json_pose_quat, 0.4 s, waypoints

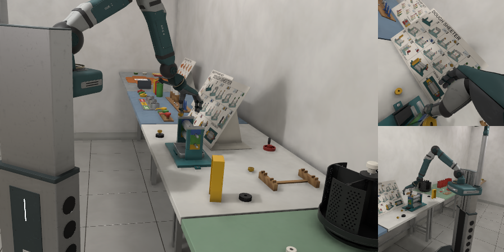R 541 -284 1025, 9 -6 -99, 84 -53 11, 62, tips 23 9 125, 22 86 125, 4 86 125. Base. Camera -945 -890 1389, 89 36 -26, 39 -92 6
{"arm": {"position": [0.541, -0.284, 1.025], "rotation": [0.046, 0.874, 0.484, 0.026], "gripper": 0.062, "thumb": [0.023, 0.009, 0.125], "index": [0.022, 0.086, 0.125], "middle": [0.004, 0.086, 0.125]}, "base": [0.000, 0.000, 0.000]}

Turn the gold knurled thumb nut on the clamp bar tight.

{"arm": {"position": [0.514, -0.300, 1.026], "rotation": [0.046, 0.885, 0.462, 0.024], "gripper": 0.063, "thumb": [0.014, 0.007, 0.125], "index": [0.022, 0.086, 0.126], "middle": [0.004, 0.087, 0.125]}, "base": [0.000, 0.000, -0.001]}
